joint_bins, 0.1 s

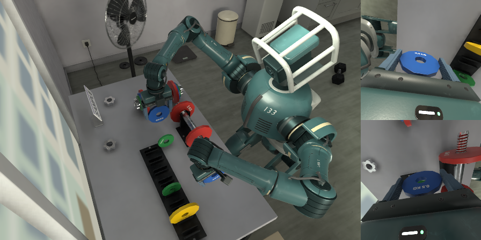R joints 136 31 -126 88 -51 85 -48, 481 -181 998, 1 1 -100, -100 -1 -1, 93. L joints 119 34 -106 91 -50 103 -34, 409 158 972, -34 0 -94, 94 1 -34, 93. Torso joints 253. Base. Camera 698 468 1732, -29 -59 -75, -90 44 1

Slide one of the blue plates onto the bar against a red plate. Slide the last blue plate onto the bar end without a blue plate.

135 141 125 139 125 131 126 178 124 118 129 127 134 124 135 178 128 128 128 128
